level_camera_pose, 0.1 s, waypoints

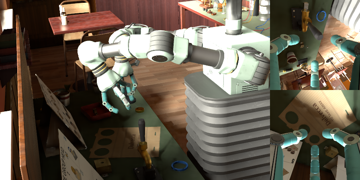R -95 722 1760, 0 100 0, 26 0 -97, 36, tips 0 -26 146, 22 13 147, -22 13 146. L -83 661 1493, 49 87 -7, 56 -25 79, 70, tips 0 43 146, 37 -21 146, -37 -22 146. Base. Camera 952, -3 37 93, 100 7 0
R476680690500600500526500403036t500500500i500500500m500500500 L479665623549587493556475579070t500500500i500500500m500500500 B500500500

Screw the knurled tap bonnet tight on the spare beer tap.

R476680690500600500526500403035 L480666623549587492557475578071m499500500
